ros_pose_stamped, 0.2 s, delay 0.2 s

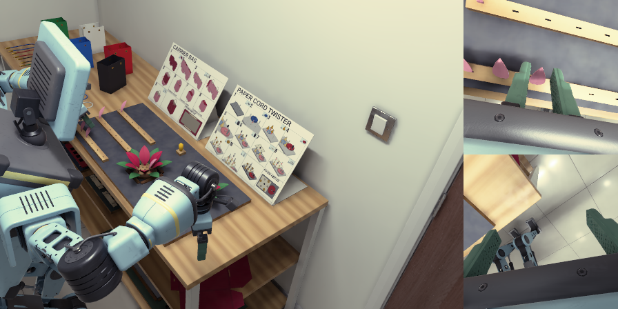R 420 -471 208, 0 0 -100, -35 -94 0, 110. L 412 357 90, 41 2 -91, 7 -100 1, 26. Base. Camera 14 -1089 1062, 50 62 -61, 82 -57 9
right_pose: {position: {x: 0.4202, y: -0.4708, z: 0.2075}, orientation: {x: 0.984, y: -0.176, z: 0.001, w: 0.000}}
right_gripper: {position: 0.1100}
left_pose: {position: {x: 0.4122, y: 0.3572, z: 0.0900}, orientation: {x: -0.977, y: -0.036, z: -0.212, w: 0.004}}
left_gripper: {position: 0.0263}
base: {forward: 0.0000, left: 0.0000, turn_left: 0.000}

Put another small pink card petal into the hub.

left_pose: {position: {x: 0.4122, y: 0.3568, z: 0.0764}, orientation: {x: -0.977, y: -0.036, z: -0.211, w: 0.005}}
left_gripper: {position: 0.0223}
